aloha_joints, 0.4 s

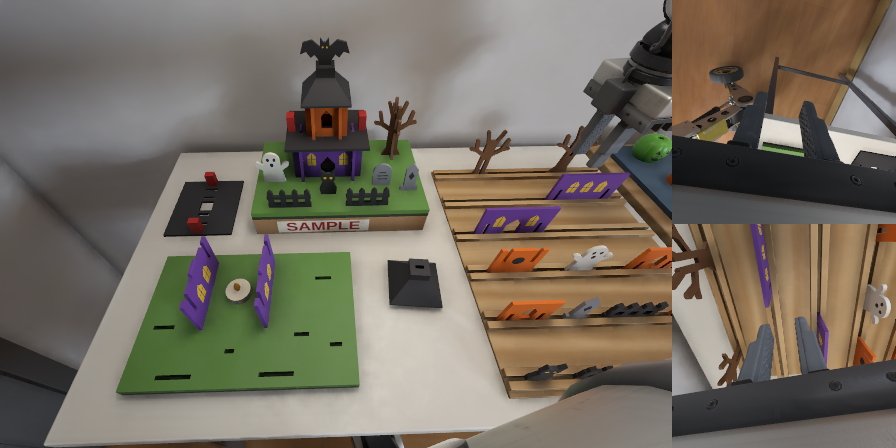R joints 79 86 -74 90 -90 95 -79, 376 -521 138, 0 1 -100, -99 14 0, 24. L joints 118 89 -107 118 95 -99 -76, 331 401 167, 0 0 -100, 97 -26 0, 34. Torso joints 349. Base. Head -17 50. Camera 114 -22 438, 61 -19 -77, -29 -96 0
[2.053, 1.561, -1.870, 2.059, 1.657, -1.730, -1.328, 0.31, 1.379, 1.507, -1.288, 1.564, -1.576, 1.661, -1.377, 0.21, 0.349, 0.000, 0.000, 0.000, -0.296, 0.874]

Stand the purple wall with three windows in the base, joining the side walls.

[2.053, 1.561, -1.870, 2.059, 1.657, -1.730, -1.328, 0.31, 1.313, 1.465, -1.307, 1.288, -1.598, 1.574, -1.489, 0.21, 0.349, 0.000, 0.000, 0.000, -0.296, 0.873]
